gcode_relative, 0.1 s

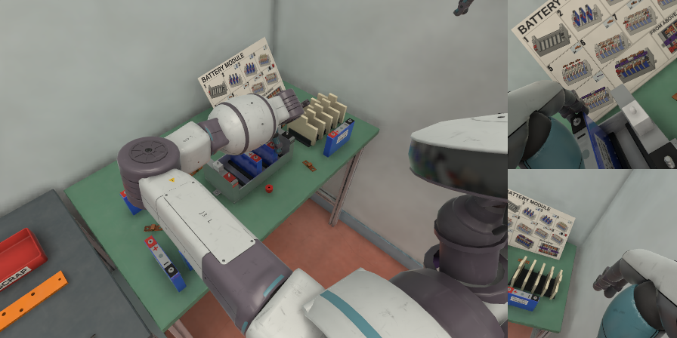R 477 -545 545, 0 0 -100, 100 0 0, 119, tips 21 -13 152, 30 130 154, 6 130 155. L 789 -77 109, 2 2 -100, -97 -26 -2, 119, tips 22 25 145, 30 -139 148, 6 -138 151. Base. Camera 101 331 850, 58 -32 -75, -50 -87 -2

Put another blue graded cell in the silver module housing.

T2 G91 G1 X0.7 Y-0.3 Z-0.8
